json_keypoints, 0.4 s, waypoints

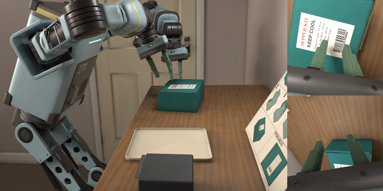R 476 -191 185, 38 -6 -93, -91 14 -38, 45. L 508 16 122, 8 -31 -95, -99 12 -12, 29. Base. Camera 584 -1270 390, -17 95 -26, 99 16 -5
{"right": {"points": [430.7, -184.2, 295.8, 505.5, -195.3, 197.2, 446.1, -186.4, 172.5]}, "left": {"points": [499.2, 53.2, 235.8, 484.2, 18.9, 119.2, 532.3, 13.0, 125.0]}, "base": [0.0, 0.0, 0.000]}

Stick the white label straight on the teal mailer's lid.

{"right": {"points": [430.6, -184.0, 295.9, 521.5, -197.6, 203.9, 430.1, -183.8, 165.9]}, "left": {"points": [499.4, 136.3, 269.7, 462.3, 109.7, 147.9, 560.8, 97.6, 161.8]}}
